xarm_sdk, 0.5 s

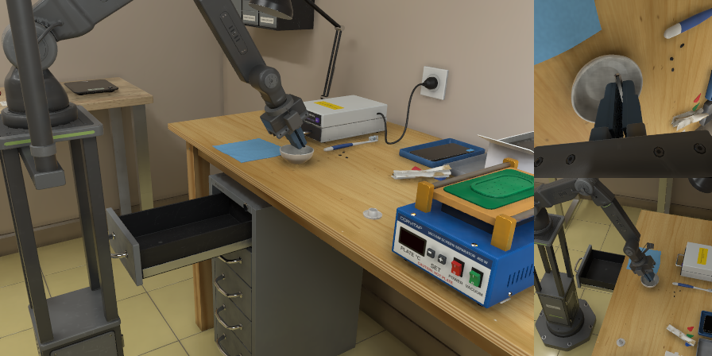R 553 -81 306, 50 -3 -87, 86 -6 50, 5. Camera -119 -1012 668, 49 79 -37, 85 -53 1
arm.set_servo_cartesian([553.5, -81.0, 305.9, 149.9, -0.1, 86.4])
arm.set_gripper_position(43)

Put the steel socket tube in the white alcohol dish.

arm.set_servo_cartesian([554.2, -82.4, 282.6, 150.0, -0.1, 86.8])
arm.set_gripper_position(0)
